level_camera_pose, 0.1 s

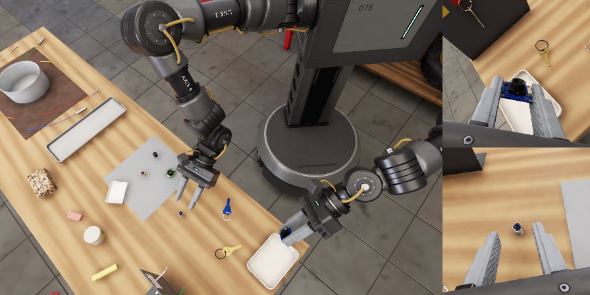R -153 769 257, -44 59 -68, -84 0 55, 38. L 113 698 143, -76 50 -41, -5 59 81, 31. Camera 819, -6 87 49, 100 6 0
R462692314456559432416500555038 L528674286424550459495559581031

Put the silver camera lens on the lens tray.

R461693314456559432416500555038 L528674286424550459495559581021
